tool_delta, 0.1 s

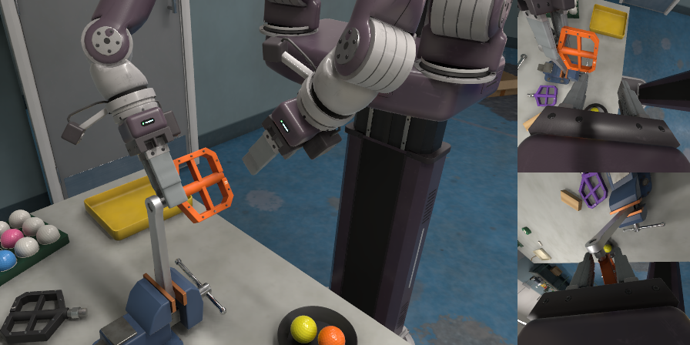R -121 359 543, 37 86 -34, -40 48 78, 37. L 20 300 562, -45 77 46, 72 0 69, 55. Base. Camera 614, 1 51 86, 100 -1 0

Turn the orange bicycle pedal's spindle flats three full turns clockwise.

R503497499468509500500 L500500500500500500500 B500500500
